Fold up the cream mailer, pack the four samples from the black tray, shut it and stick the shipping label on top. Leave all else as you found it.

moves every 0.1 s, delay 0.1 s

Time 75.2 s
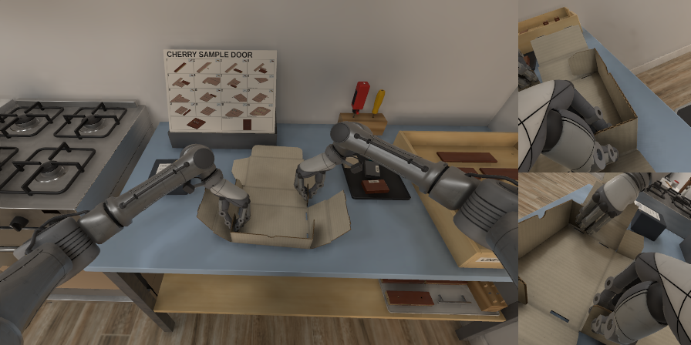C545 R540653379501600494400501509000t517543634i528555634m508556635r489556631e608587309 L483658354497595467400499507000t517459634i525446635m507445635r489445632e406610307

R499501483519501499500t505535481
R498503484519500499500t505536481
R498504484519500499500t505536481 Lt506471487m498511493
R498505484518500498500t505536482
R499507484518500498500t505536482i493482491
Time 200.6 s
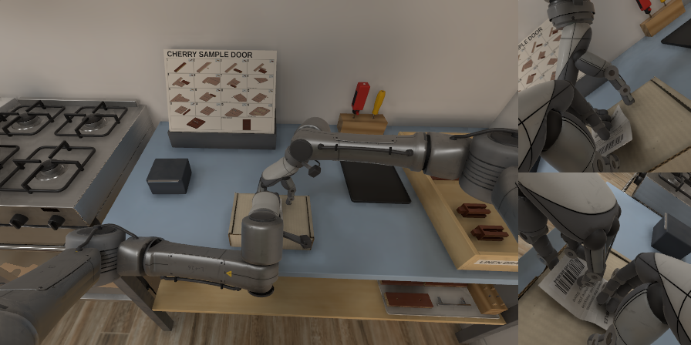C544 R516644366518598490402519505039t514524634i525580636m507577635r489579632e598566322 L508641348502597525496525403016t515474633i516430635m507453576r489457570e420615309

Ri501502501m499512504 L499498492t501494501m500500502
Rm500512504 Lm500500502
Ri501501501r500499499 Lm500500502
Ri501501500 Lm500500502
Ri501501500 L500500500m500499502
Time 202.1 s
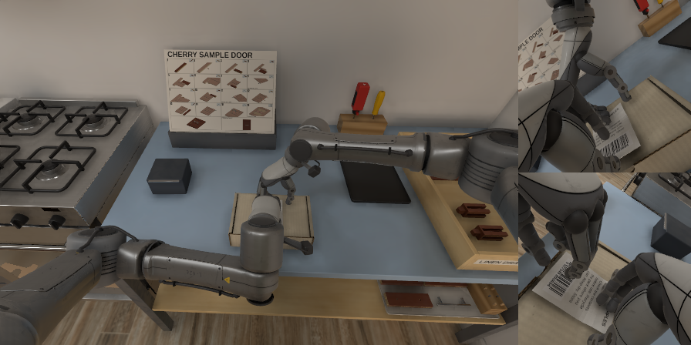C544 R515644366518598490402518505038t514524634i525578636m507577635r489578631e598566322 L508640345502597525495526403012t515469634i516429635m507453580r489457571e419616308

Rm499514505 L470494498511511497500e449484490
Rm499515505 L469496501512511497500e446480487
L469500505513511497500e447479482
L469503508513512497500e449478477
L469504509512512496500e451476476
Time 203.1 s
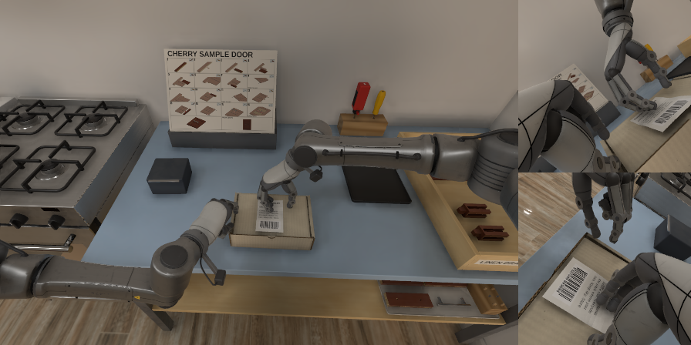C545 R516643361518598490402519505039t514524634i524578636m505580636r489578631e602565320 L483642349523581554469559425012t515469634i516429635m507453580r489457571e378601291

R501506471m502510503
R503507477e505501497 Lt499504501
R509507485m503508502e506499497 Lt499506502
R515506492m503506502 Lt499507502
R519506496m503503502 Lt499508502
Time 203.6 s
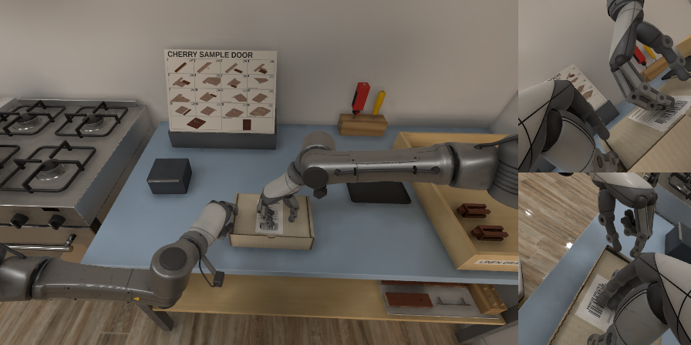C544 R517643350518598491402519505041t514524634i524578636m506585637r489578631e608565318 L483643349523581554469559425008t516465633i516429635m507453580r489457571e378601291

R517506504m502499501 Lt498509502
R512507515m500495500 Lt498510502
R507507525m499492500 Lt498511502
R505506530m497493500 L501502501t498511502
R505504531m498497501 Lt498512502
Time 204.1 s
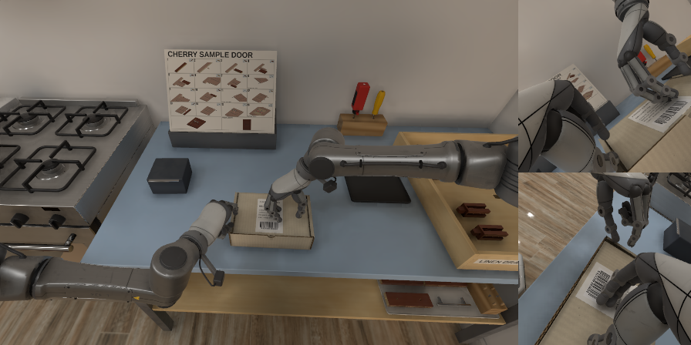C544 R522643357518598489402519504039t514524634i524578636m509580636r489578631e607565319 L483643350523581554469559425008t516465633i516429635m507453580r489457571e378601292

R504503528m498500501 Lt498512502
R499503521 Lt498513502
R490503511m498504502
R483503504m498506502e482500508 Lt498513502
R480502501i501502500m499508502 Lt498514502
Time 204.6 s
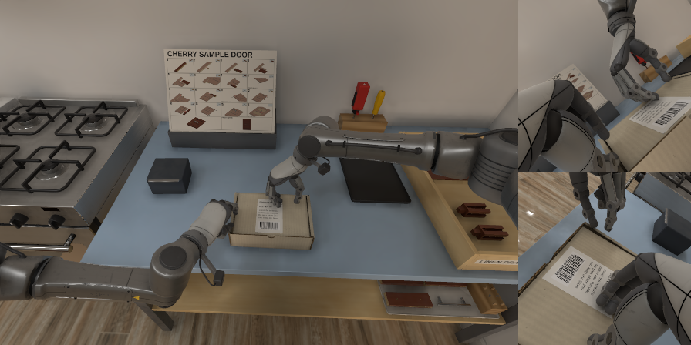C544 R520644368519598489402520504033t514524634i524575635m506572634r489578631e599565322 L483642350523581554469559425009t516467634i516429635m507453580r489457571e378601291

R480502500i501503500m499510502
R481502500i501504500m500511503 Lt498514502
R485502494m500511503r500501501 Lt497515502
R492502483m501511503
R497503473m501511503 Lt497516502
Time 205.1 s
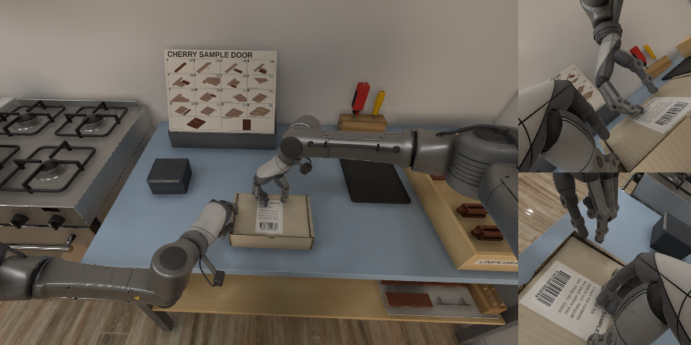C544 R511644367520597489402520505036t514524634i525578635m505574634r489578631e594566324 L483643350523581554469559425010t516467634i516429635m507453580r489457571e378601291

R500503468i500499500m501510503
R500503468m501509503
R499503469e510498496 Lt497517502
R501499476m502507502e506497498 L500500500
R502492487e504495499 L500494500t497518502
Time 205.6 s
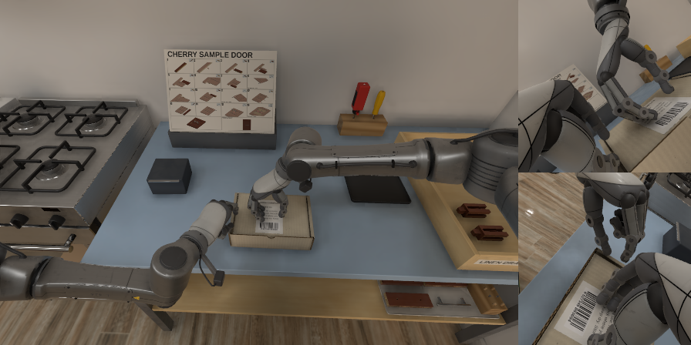C544 R510644353519598490402520505038t514524634i525578635m506579635r489579632e600565322 L483642350523581554469559425010t516467634i516429635m507453580r489457571e378601291

R508482496499501500500e508489498 L497485501499501501500
R517471500501504502500m500496499 L492475503498503502500
R528471501503508504500m499493498 L487472507496505503500t500498500
R539479502504511505500m499493498 L482477511493507505500t502488499
R545487504504513506500m499496499 L478482514492509505500t502486498e478447504
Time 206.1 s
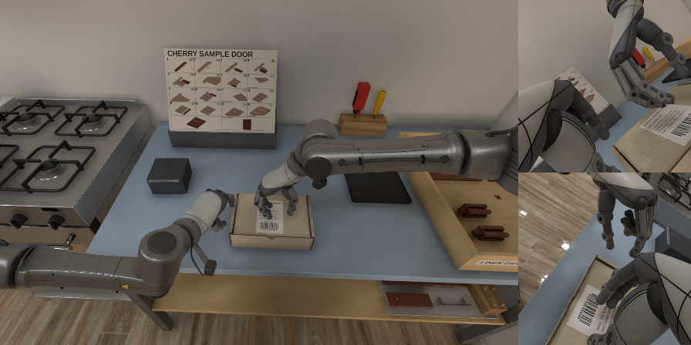C545 R516634350516598490402517511040t514524634i525578635m507582636r489579632e610559317 L480634351523583550464555425026t513484636i516429635m507453580r489457571e373591293

R547489505504514507500 L476483515492509505500
R546489504505514507500 L475484514492509505500t501495499
R545489504505514507500 L475484514492509506500
R545489504505513507500 L475484514491509506500
R545489504505513506500e529492463 L476484514491509505500
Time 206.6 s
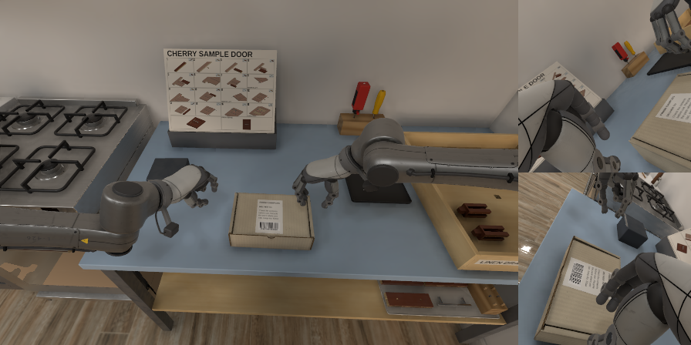C545 R539627354502600497407503536038t514524634i525578635m506578635r489579632e633556298 L466626358521592533447540425012t515470634i516429635m507453580r489457571e363564292

R540491503505512505500e523490468 L479486512493508505500
R531493502504510504500e516492476 L483488510495507504500
R519496501502506503500e510498484 L489493506496504502500
L495496503
hold
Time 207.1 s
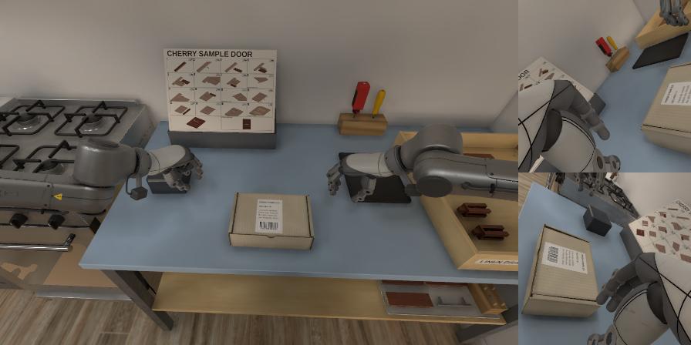C544 R558623357492600505416491554038t514524634i525578635m506578635r489579632e645552282 L456619364518596519435526429012t515469634i516429635m507453580r489457571e362544292

R499500499
R500500499
hold
L500499498
L500499497
hold
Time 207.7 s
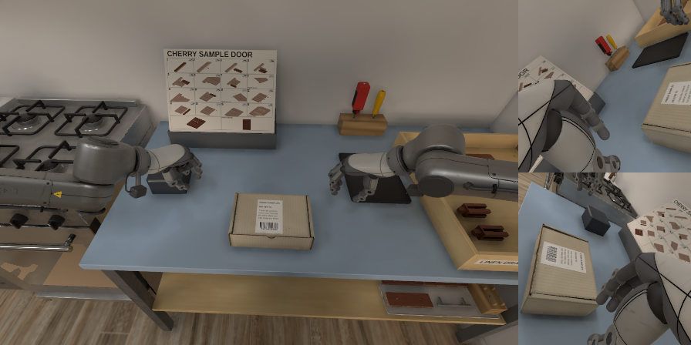C545 R558623357493600505416491553038t514524634i525578635m506578635r489579632e645553282 L456619364518597519435526429012t515469634i516429635m507453580r489457571e362544292

hold
hold
hold
hold
hold
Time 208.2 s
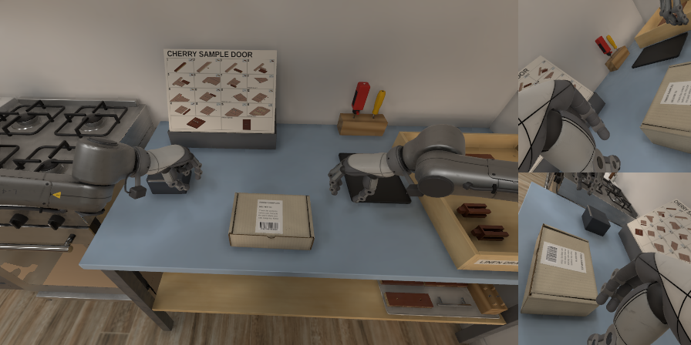C545 R558623357493600505416491553038t514524634i525578635m506578635r489579632e645553282 L456619364518597519435526429012t515469634i516429635m507453580r489457571e362544292

hold
hold
hold
hold
hold
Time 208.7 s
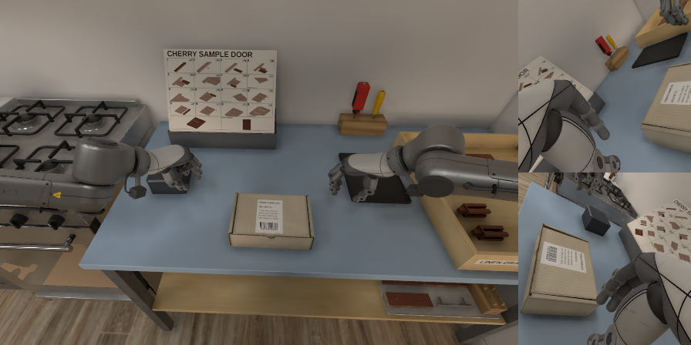C545 R558623357493600505416491553038t514524634i525578635m506578635r489579632e645553282 L456619364518597519435526429012t515469634i516429635m507453580r489457571e362544292

done
